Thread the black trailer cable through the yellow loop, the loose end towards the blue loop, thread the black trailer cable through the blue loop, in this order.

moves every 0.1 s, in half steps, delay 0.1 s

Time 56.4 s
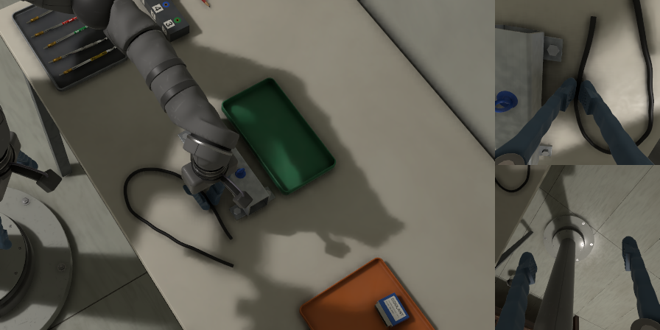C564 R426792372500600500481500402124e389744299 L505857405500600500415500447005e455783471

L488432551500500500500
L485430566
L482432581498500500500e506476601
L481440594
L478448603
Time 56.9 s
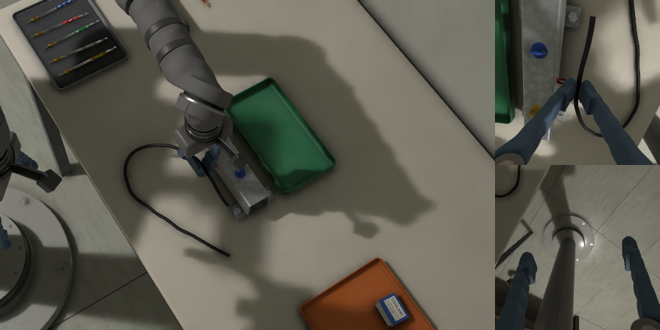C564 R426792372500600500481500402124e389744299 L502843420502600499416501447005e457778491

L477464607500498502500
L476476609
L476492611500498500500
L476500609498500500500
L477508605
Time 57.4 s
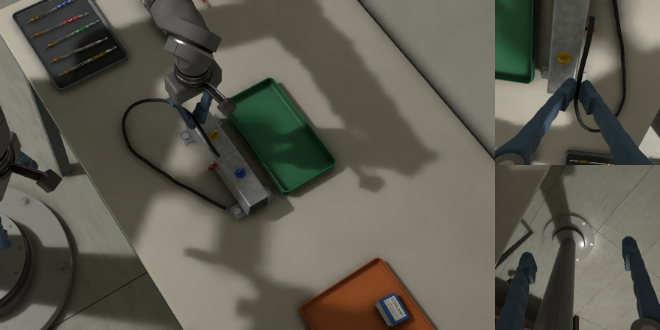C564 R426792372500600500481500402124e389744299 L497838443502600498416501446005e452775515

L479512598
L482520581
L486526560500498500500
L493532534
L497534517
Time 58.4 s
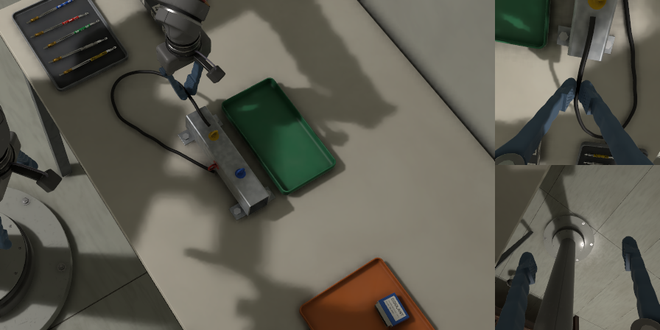C564 R426792372500600500481500402124e389744299 L493846460502600497416500445005e444778530

hold
L502500498
L503498493
L506498489
L509498484
L510500482
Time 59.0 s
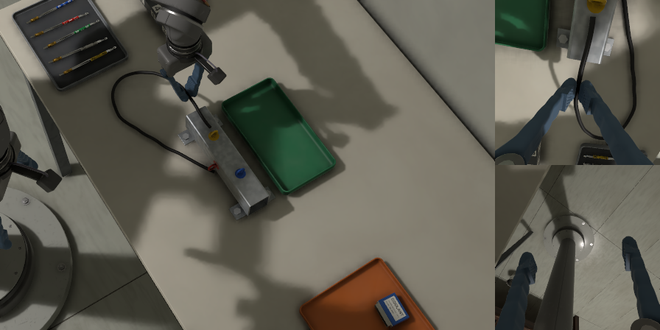C564 R426792372500600500481500402124e389744299 L494846458502600497416500445005e445778528

L512500479
L514500477
L517500474
L522502467
L525502462e516510458
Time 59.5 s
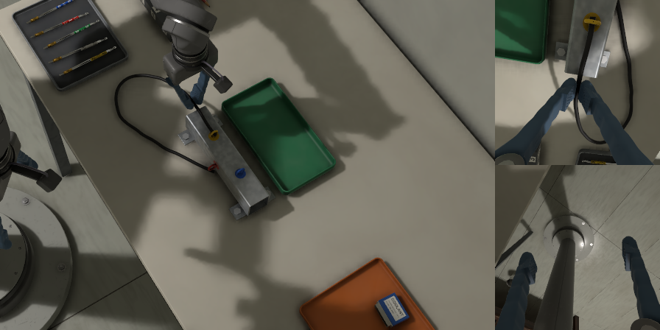C564 R426792372500600500481500402124e389744299 L497846453502600497416500445005e448778523

L526502458
L526502456
L526502456
L524500456
L519500463
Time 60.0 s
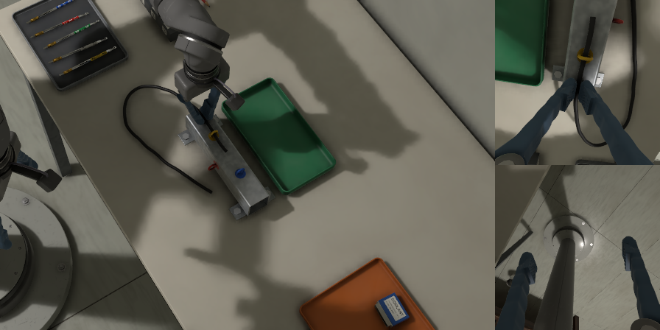C564 R426792372500600500481500402124e389744299 L503847444502600498416500445005e452780512

L515498472
L509500484
hold
hold
hold
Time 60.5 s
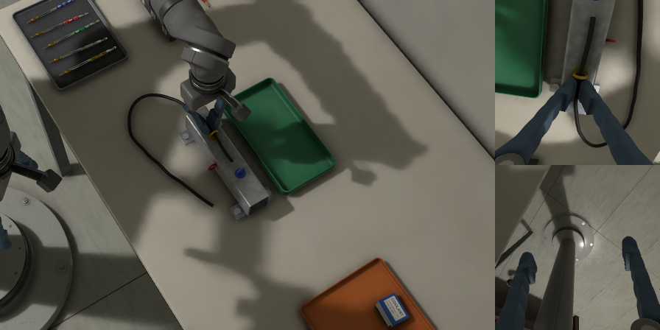C564 R426792372500600500481500402124e389744299 L505847440502600497416500445005e453779508

L500500500500500500523
hold
hold
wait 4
L500494500
L502486498
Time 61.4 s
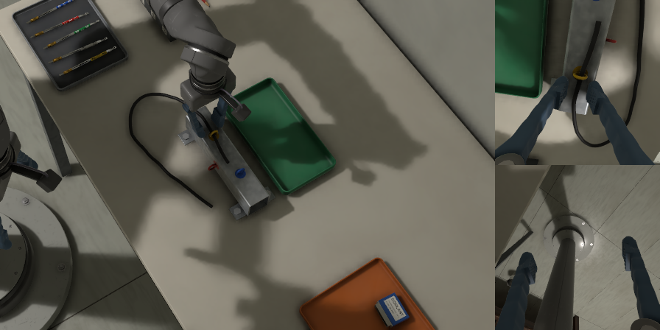C564 R426792372500600500481500402124e389744299 L505847440502600497416500445028e453779508

L504474491
L510466482500502502500
L518468470503502504500
L524476460
L523486461504500501500
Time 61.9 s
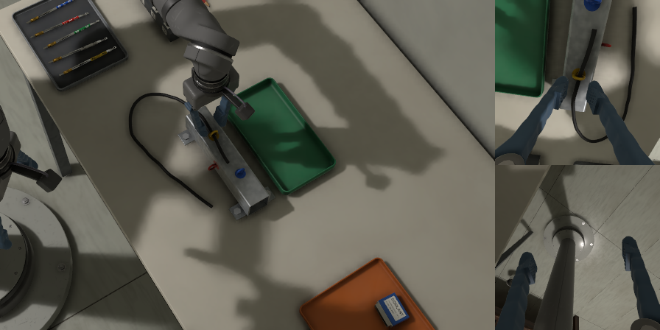C564 R426792372500600500481500402124e389744299 L506842437501600498416500446028e455776505

L518494468504500501500
L510496482
hold
hold
hold
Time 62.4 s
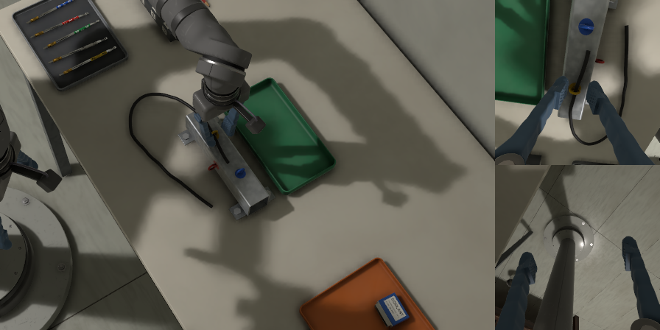C564 R426792372500600500481500402124e389744299 L510840431500600500416500446028e457774496

hold
L500506498500508500500
L499514494500514500495
L498524492500522500500
L498530490500526500493
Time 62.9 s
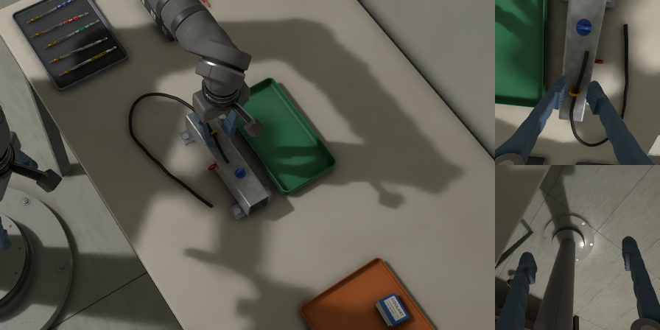C564 R426792372500600500481500402124e389744299 L510842431500600500412500452027e457774495

L498532492500522500500
L499530494
L500524498500506500500
L500516500
hold
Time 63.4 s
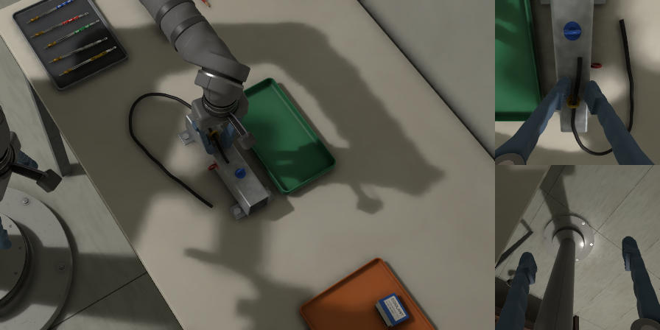C564 R426792372500600500481500402124e389744299 L510847429500600500408500461021e457777494

hold
L500502500500500500479
hold
hold
hold
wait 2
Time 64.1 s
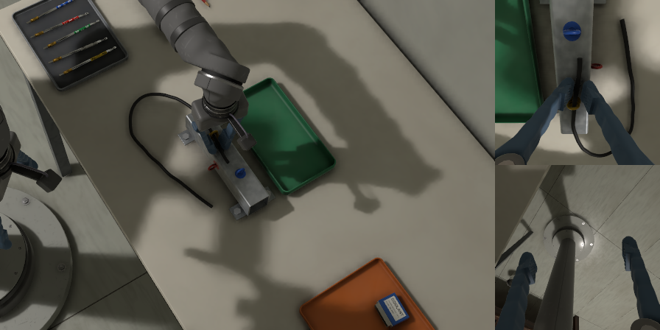C564 R426792372500600500481500402124e389744299 L510848430500600500408500461006e457777494

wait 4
L502500498498498500500
L505498495498494498500
L511496492496490499500
L516496489495488497500
L516496489496490499500
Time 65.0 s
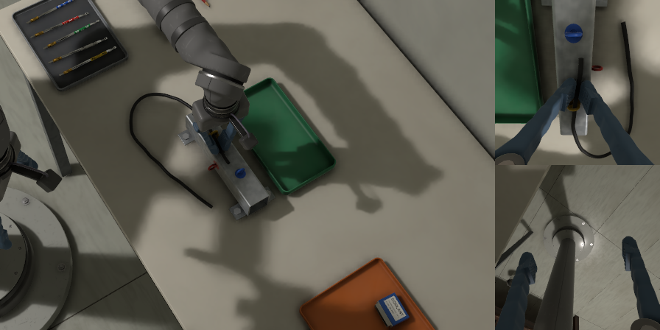C564 R426792372500600500481500402124e389744299 L511847429500600499409500458006e457777493

L512498489498492498500
L509498494
hold
L502500500
hold
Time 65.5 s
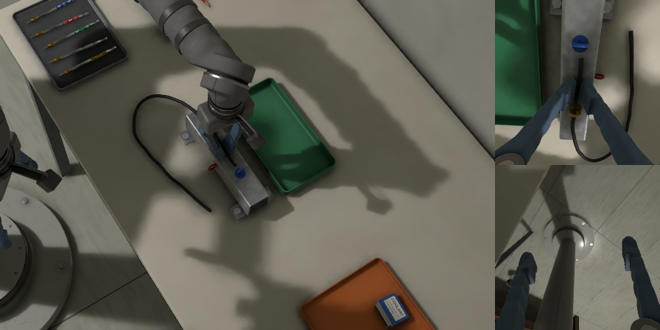C564 R426792372500600500481500402124e389744299 L513847427501600497411500454006e457777491

hold
hold
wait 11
L502500498
L505500495
L508500490
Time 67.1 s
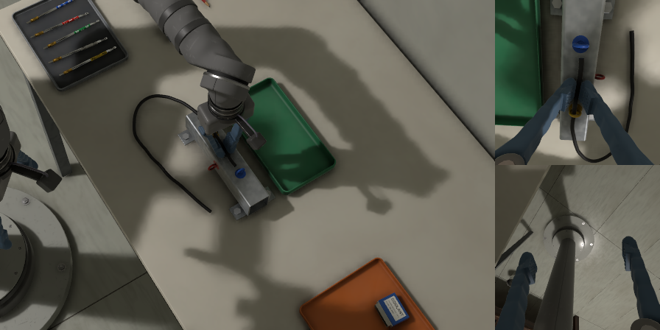C564 R426792372500600500481500402124e389744299 L513847427501600497411500454006e457778491

L512500487
L513500485
L514500481
L518498476
L519498472
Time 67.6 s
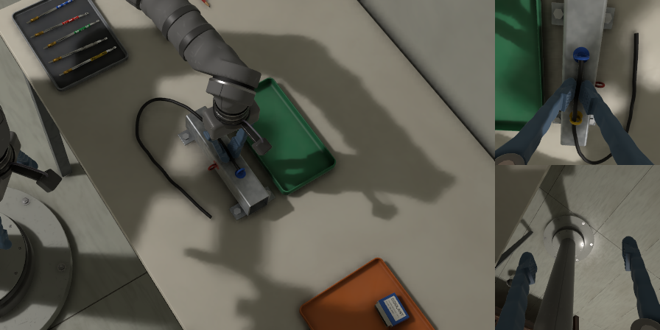C564 R426792372500600500481500402124e389744299 L516847423501600497411499454006e457777485

L519498472
L516498476
hold
L505500493
hold
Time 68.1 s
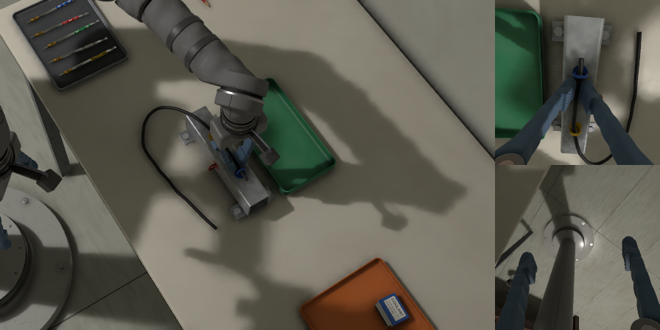C564 R426792372500600500481500402124e389744299 L519847419501600498411500454006e457776478

hold
hold
hold
L500500500500500500520
hold
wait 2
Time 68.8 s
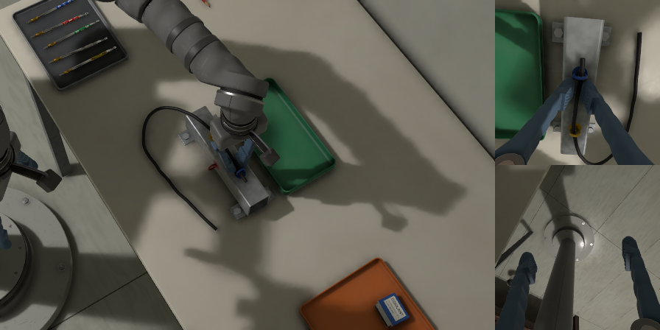C564 R426792372500600500481500402124e389744299 L519847419501600497411500454026e457776478

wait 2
L498500502
L495498507500498500500
L489498517500496500500
L481498526502494502500
L473498538502492502500
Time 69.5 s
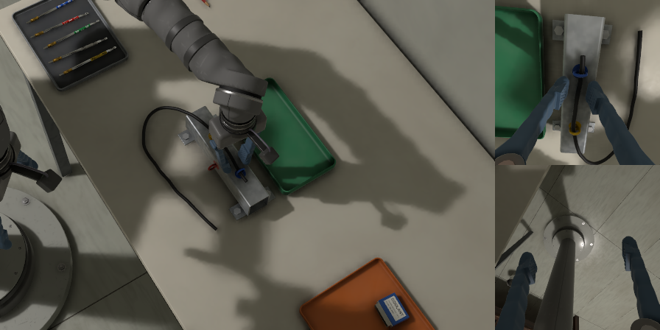C564 R426792372500600500481500402124e389744299 L518847421501600498412500453026e457776482

L468500543502490502500e496512560
L470502543502490502500
L477502535502492502500
L482502524503494504500
hold
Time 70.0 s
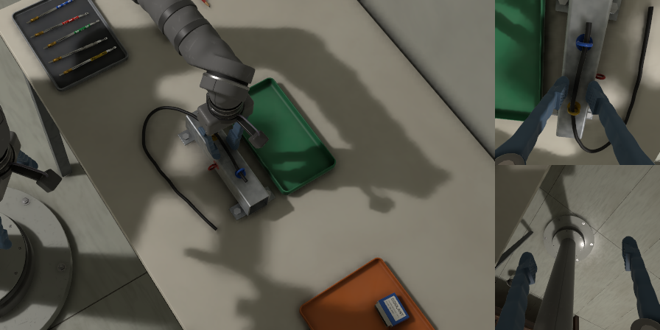C564 R426792372500600500481500402124e389744299 L512847428501600499415500448026e457778492

hold
L500500500500500500500
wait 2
L502500500500500500490
L502500502500500500474
L502502502
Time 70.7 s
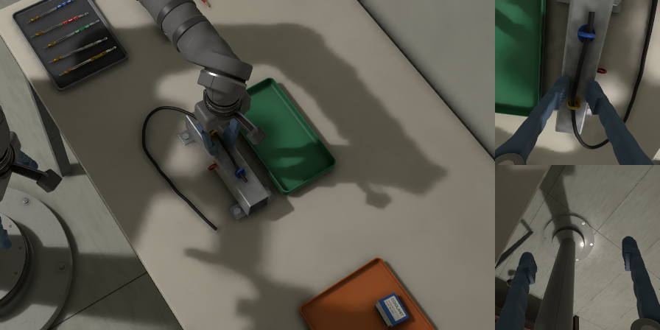C564 R426792372500600500481500402124e389744299 L511847430500600500416500446026e457778493

hold
L500504500
L500504500
L500504500
hold
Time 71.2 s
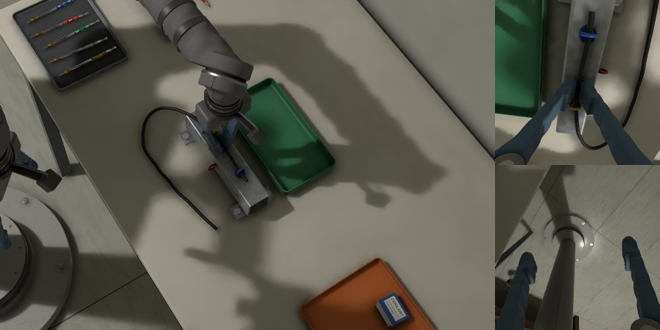C564 R426792372500600500481500402124e389744299 L511847430500600500416500446006e456778493

L503502495
L504500491
L510500482
L515500474
L518500468
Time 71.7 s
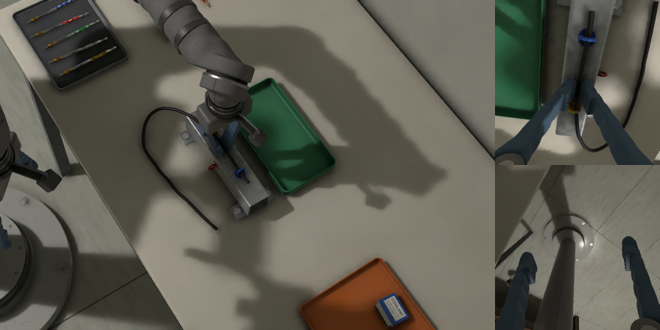C564 R426792372500600500481500402124e389744299 L512848428500600500416500446006e457778489

L519500463
L519500463
L519500465
L515500474
L510498482
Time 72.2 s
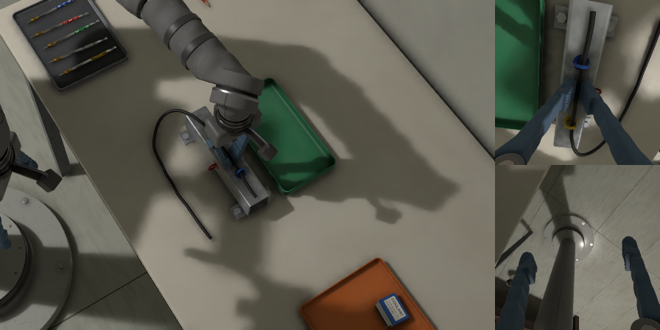C564 R426792372500600500481500402124e389744299 L517848421500600500416500446006e457777478

hold
L503500495
hold
hold
hold
hold
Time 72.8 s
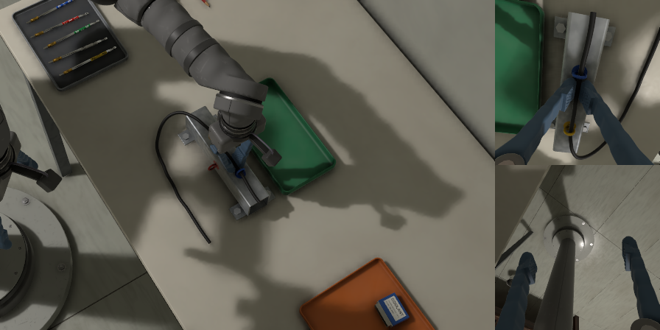C564 R426792372500600500481500402124e389744299 L518848419500600500416500446006e457776476

L500500500500500500529
hold
hold
hold
hold
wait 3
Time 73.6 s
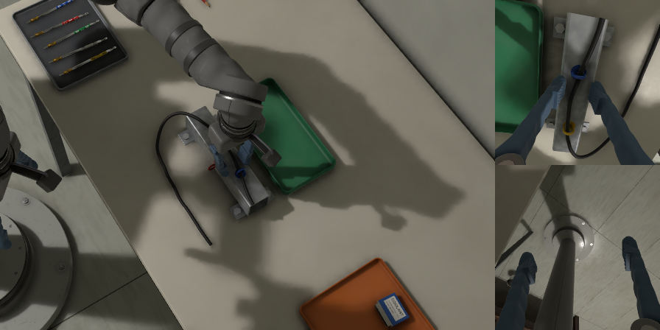C564 R426792372500600500481500402124e389744299 L518847419500600500416500446035e457776476

L500498502500500500503
L500488502
L498470502500500500511
L494448501
L487426507500500500521
L478406511
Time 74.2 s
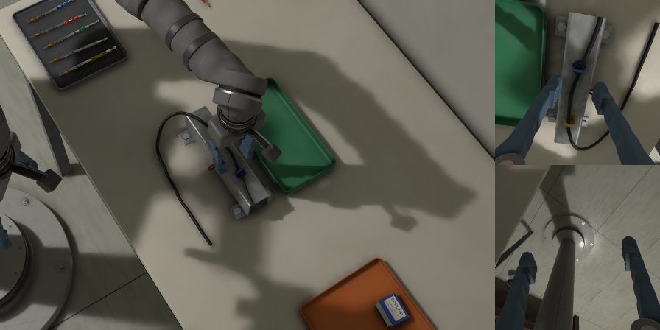C564 R426792372500600500481500402124e389744299 L517840420501600500415500447056e458772479

L469392517500500502511
L463388518500500502500e506446548
L465400517500500502503
L471422516
L482450510
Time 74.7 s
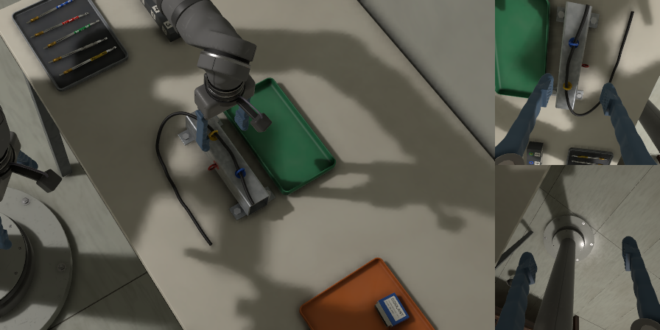C564 R426792372500600500481500402124e389744299 L510818423501600500416501447070e459762489

L491474504
hold
hold
hold
hold
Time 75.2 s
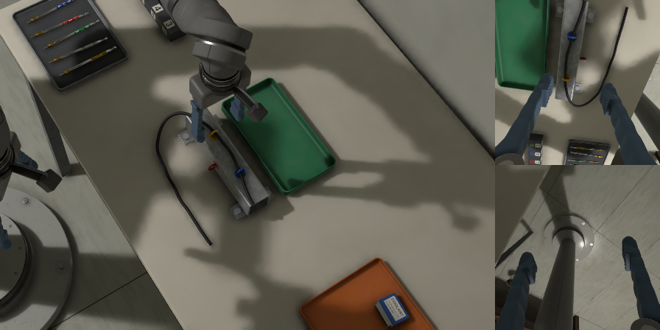C564 R426792372500600500481500402124e389744299 L509815424500600500416500447070e459760490

hold
hold
hold
hold
hold
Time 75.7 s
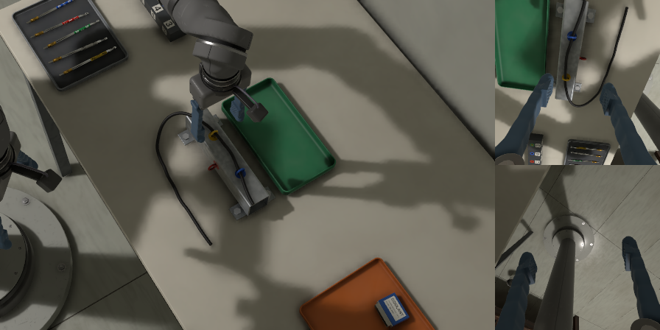C564 R426792372500600500481500402124e389744299 L509815424500600500416500447070e459760490

done
